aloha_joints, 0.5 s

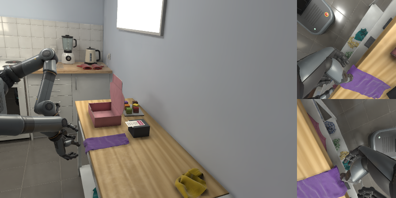R joints 83 71 -94 116 -110 46 30, 533 -91 818, 72 55 -42, -27 -35 -90, 36, tips 17 21 123, 26 74 124, 6 75 125, -15 75 121. L joints 118 46 -128 135 46 -52 -55, 507 41 845, 93 -8 -36, 35 -3 93, 34, tips 17 -21 124, 26 -72 125, 6 -72 125, -15 -72 121. Torso joints 539. Base. Camera 672 -1138 1478, 21 92 -32, 98 -19 9
[2.052, 0.802, -2.226, 2.357, 0.809, -0.908, -0.957, 0.36, 0.017, -0.021, 0.124, 0.026, -0.072, 0.125, 0.006, -0.072, 0.125, -0.015, -0.072, 0.121, 1.447, 1.239, -1.632, 2.024, -1.917, 0.795, 0.532, 0.38, 0.017, 0.021, 0.123, 0.026, 0.074, 0.124, 0.006, 0.075, 0.125, -0.015, 0.075, 0.121, 0.539, 0.000, 0.000, 0.000]

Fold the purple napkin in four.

[1.918, 0.682, -2.253, 2.247, 0.611, -0.947, -0.830, 0.35, 0.017, -0.021, 0.124, 0.026, -0.072, 0.125, 0.006, -0.073, 0.125, -0.015, -0.073, 0.121, 1.344, 1.186, -1.562, 2.057, -2.227, 0.785, 1.008, 0.34, 0.017, 0.021, 0.123, 0.026, 0.072, 0.124, 0.006, 0.072, 0.125, -0.015, 0.073, 0.121, 0.539, 0.000, 0.000, 0.000]
